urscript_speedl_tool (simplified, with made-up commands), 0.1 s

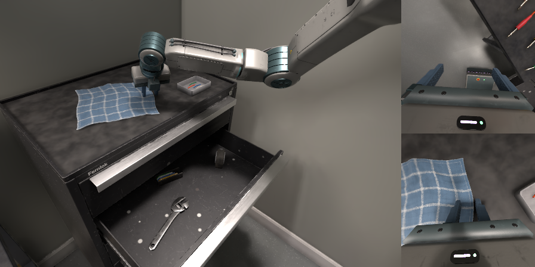R -159 391 726, -19 87 46, 92 0 38, 32. L -280 373 -147, 0 100 0, -7 0 100, 110. Camera 715, 3 61 79, 100 -5 0

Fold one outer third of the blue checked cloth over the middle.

right: speedl(in_tool([-0.004, 0.011, -0.002, 0.00, 0.00, 0.00]), a=5)
right: rq_move(255)
left: speedl(in_tool([0.000, 0.000, 0.000, 0.00, 0.00, 0.00]), a=5)
left: rq_move(0)
